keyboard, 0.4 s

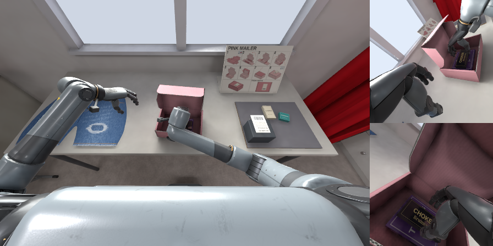R -26 596 385, 0 100 2, 11 -2 99, 61, tips 17 7 124, 27 85 125, 6 85 125, -16 85 121. L -283 484 394, 6 100 6, -72 8 -69, 64, tips 17 -7 124, 27 -87 125, 6 -87 125, -16 -87 121. Base. Camera 668, 0 85 52, 100 0 0

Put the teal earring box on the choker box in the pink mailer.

R> d37 r46 s57 z7 thumb 0 -3 0 index 0 4 0 middle 0 4 -1 ring 0 4 0
